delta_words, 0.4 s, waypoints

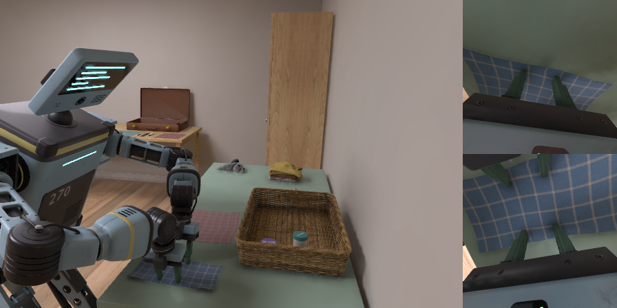R -177 607 868, 5 97 25, 98 0 -21, 48. L -160 607 964, -4 98 -18, 98 0 -21, 48. Base. Camera 622, 0 25 97, 100 -1 0

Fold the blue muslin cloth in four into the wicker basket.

R down 5 tipaway 0 close 8 L down 4 near 1 tipaway 0 close 6 B500500500
